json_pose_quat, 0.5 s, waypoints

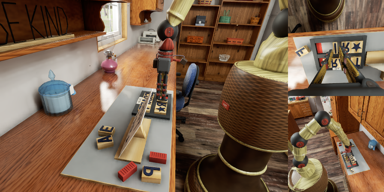R 523 -13 66, 0 0 -100, 26 97 0, 23. Camera 656 652 396, -7 -89 -45, -100 6 4
{"arm": {"position": [0.523, -0.013, 0.066], "rotation": [0.002, -0.129, -0.992, 0.000], "gripper": 0.023}}

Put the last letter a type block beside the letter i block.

{"arm": {"position": [0.672, 0.040, 0.088], "rotation": [0.002, -0.323, -0.946, 0.001], "gripper": 0.063}}
